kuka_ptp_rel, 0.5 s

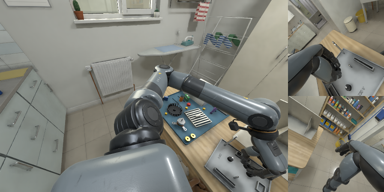R joints 8 83 48 103 -92 109 -172, 393 -406 372, 1 0 -100, 100 4 1, 96, tips 17 -13 122, 29 106 123, 6 107 125, -18 107 121. L joints 54 72 -52 126 101 -58 -25, 471 89 84, 0 0 -100, -9 100 0, 9, tips 17 -34 123, 25 -59 124, 6 -59 125, -13 -42 57. Torso joints 595. Base. Head 77 42. Camera 69 82 517, 16 73 -66, 98 -22 0

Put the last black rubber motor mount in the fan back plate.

R: PTP_REL {A1 -0.32, A2 -0.34, A3 0.77, A4 0.14, A5 -0.44, A6 0.51, A7 0.04}
L: PTP_REL {A1 2.95, A2 -6.50, A3 -1.78, A4 -3.38, A5 -1.33, A6 -2.51, A7 -0.05}
L: GRIP(0.0)
SET_base({forward 0.0, left 0.0, turn_left 3.35})
